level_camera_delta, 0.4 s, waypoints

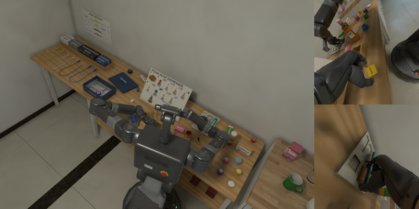R 486 1451 1150, 44 84 -33, 61 -1 79, 40, tips 15 9 125, 15 85 126, 6 43 73, -10 40 64, -21 40 58. L 62 1436 1063, 0 100 0, -97 0 23, 36, tips 15 -12 124, 15 -82 125, 6 -43 74, -10 -40 66, -22 -39 60. Base. Camera 1482, 6 72 69, 100 -8 0

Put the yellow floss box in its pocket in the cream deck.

R500500500500500500499t500500500i500501500m500500501r500500502l500499502 L501522500500500500490t500493500i500508500m500500501r500500501l501500500 B500500500
